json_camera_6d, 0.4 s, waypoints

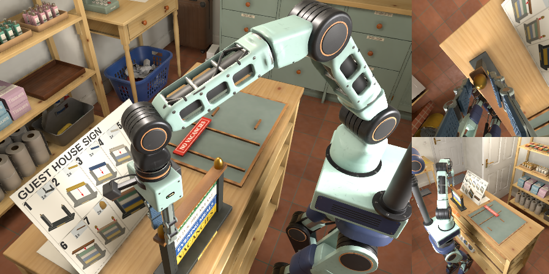R -92 195 749, 2 75 66, -65 -49 58, 38. Base. Camera 860, -1 -75 -66
{"arm": {"position": [-0.092, 0.195, 0.749], "rotation": [-0.756, 0.442, -0.483, -0.655, -0.490, 0.576], "gripper": 0.038}, "base": [0.000, 0.000, 0.000]}

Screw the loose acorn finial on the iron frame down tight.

{"arm": {"position": [-0.092, 0.196, 0.750], "rotation": [-0.288, 0.636, -0.715, -0.957, -0.175, 0.230], "gripper": 0.038}, "base": [0.000, 0.000, 0.000]}
